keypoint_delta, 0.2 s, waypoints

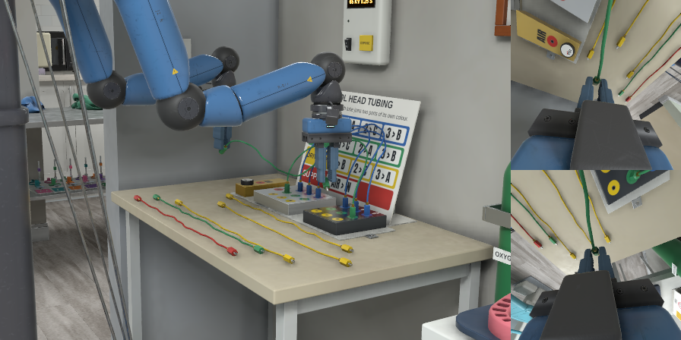R 152 311 1500, 1 100 -6, 98 0 21, 14. L -88 311 1920, -4 100 5, -69 1 -73, 14. Base. Camera 466, 0 20 98, 100 -1 0

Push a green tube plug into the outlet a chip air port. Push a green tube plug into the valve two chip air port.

R509488502510501524484501513 L510489501524500495502501480 B500500500
